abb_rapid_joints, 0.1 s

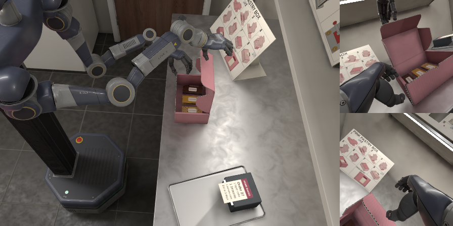R joints -19 84 -41 32 25 -58 22, 721 138 305, 25 10 -96, 90 34 27, 69, tips 15 5 125, 21 89 125, 4 89 125, -12 89 121, -27 91 109. L joints 5 21 25 80 53 -65 -50, 591 235 75, 37 -43 -82, -86 18 -48, 50, tips 15 -15 124, 21 -79 126, 4 -80 125, -12 -80 121, -28 -82 109. Torso joints 639. Base. Camera 540 -717 1130, 0 56 -83, 100 3 2
T_ROB_R: MoveAbsJ [-18.8,84.3,-40.7,31.8,25.3,-58.3,21.6], vmax, fine, tool0;
T_ROB_R: g_MoveTo 69.4;
T_ROB_R: Set_thumb [15.1,5.0,124.5];
T_ROB_R: Set_index [20.9,89.2,125.5];
T_ROB_R: Set_middle [3.9,89.5,125.4];
T_ROB_R: Set_ring [-12.2,89.3,121.4];
T_ROB_R: Set_little [-27.5,91.2,108.5];
T_ROB_L: MoveAbsJ [5.1,20.7,25.0,79.7,52.6,-65.5,-49.7], vmax, fine, tool0;
T_ROB_L: g_MoveTo 49.8;
T_ROB_L: Set_thumb [15.3,-14.6,124.4];
T_ROB_L: Set_index [21.2,-79.2,125.6];
T_ROB_L: Set_middle [3.8,-79.7,125.3];
T_ROB_L: Set_ring [-12.4,-80.0,121.3];
T_ROB_L: Set_little [-27.7,-81.9,109.1];
Set_torso [639.4];
Set_base [0.0,0.0,0.0];

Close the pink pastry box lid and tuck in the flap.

T_ROB_R: MoveAbsJ [-19.2,84.6,-40.7,30.9,25.4,-57.9,21.5], vmax, fine, tool0;
T_ROB_R: g_MoveTo 69.6;
T_ROB_R: Set_thumb [15.2,4.7,124.5];
T_ROB_R: Set_middle [3.9,89.8,125.1];
T_ROB_R: Set_ring [-12.1,89.4,121.4];
T_ROB_R: Set_little [-27.4,91.4,108.7];
T_ROB_L: MoveAbsJ [5.0,20.8,24.6,78.4,50.4,-65.7,-49.0], vmax, fine, tool0;
T_ROB_L: g_MoveTo 35.0;
T_ROB_L: Set_thumb [15.2,-14.8,124.4];
T_ROB_L: Set_index [19.9,-58.1,122.3];
T_ROB_L: Set_middle [3.8,-79.0,125.5];
T_ROB_L: Set_little [-27.4,-81.2,109.1];
Set_base [-0.1,-0.1,0.0];
